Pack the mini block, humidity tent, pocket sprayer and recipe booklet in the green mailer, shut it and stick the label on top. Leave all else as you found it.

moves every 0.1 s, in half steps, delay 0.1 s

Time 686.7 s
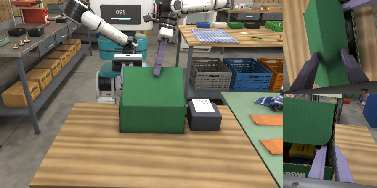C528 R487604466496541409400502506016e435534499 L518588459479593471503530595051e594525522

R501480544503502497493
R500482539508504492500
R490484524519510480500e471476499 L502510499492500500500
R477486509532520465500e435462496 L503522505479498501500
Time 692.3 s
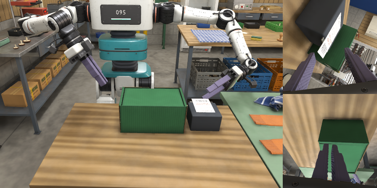C528 R468593445553584490517500598007e381551505 L574617469417533455499418442068e614551558

L493502494498498500460
hold
L502500500500500500460
R500500500 L500500500500500500472
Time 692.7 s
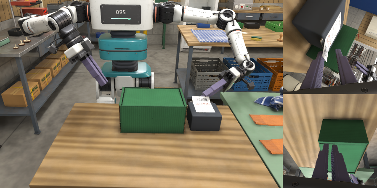C528 R468593445553584490517500599007e381551505 L572618467417533454499418443028e614550556

hold
hold
L500494498500500500500
L501476494
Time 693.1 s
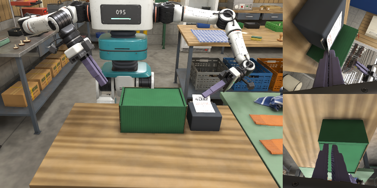C528 R468593445553584490517500598007e381551505 L572618468417533455499418443000e614550557

L500458492
L500448492500500500500
L498442491
L488442491496500501500
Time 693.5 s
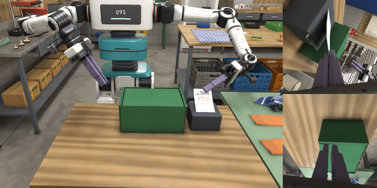C528 R468593445553584490517500598007e381551505 L572609466417533455499418443000e615549560

L471444491491502502500
L447440491487502503500
L423434487483502504500
L406438488483502504500
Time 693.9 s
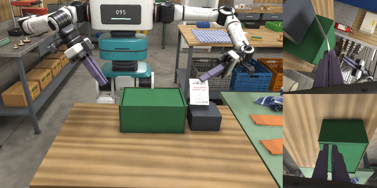C528 R468593445553584490517500598007e381551505 L563596464416528453499414449000e615547564

L398446488486500505500
L391464489493500502500
L387482492500500500500
L388496492504500499500
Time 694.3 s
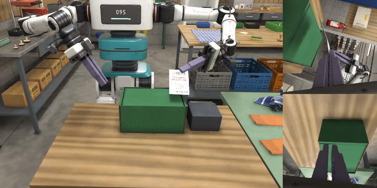C528 R468593445553584490517500598007e381551505 L540586461416523452501410456000e615547564

Re498500500 L397502492505500497500e490494450
L419506494503500497500e491494452
L443506496e493496463
L471506499502498499500
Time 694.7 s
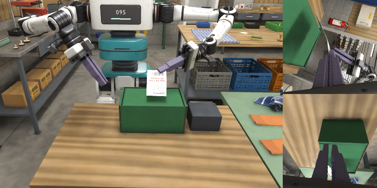C528 R468593445553584490517500598007e381551505 L519586459416526452499411454000e614546554

hold
L500500500500500500500
hold
hold
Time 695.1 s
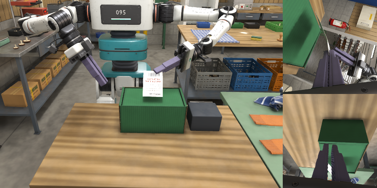C528 R468593445553584490517500598007e381551505 L517587459417527452499412453000e613546551

R527506499 L501516504
R554512497 L503534511
R577518497 L505544514
R590520496 L502546515
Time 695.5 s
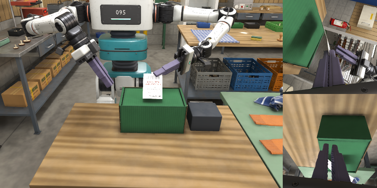C528 R476594445553584491517500599007e385551503 L517591461416527452499412453000e613547552

R596520496 L500546515500498500500
R596522496 L503546513
R596520496500498498500 L503542513
R594520497 L501534511
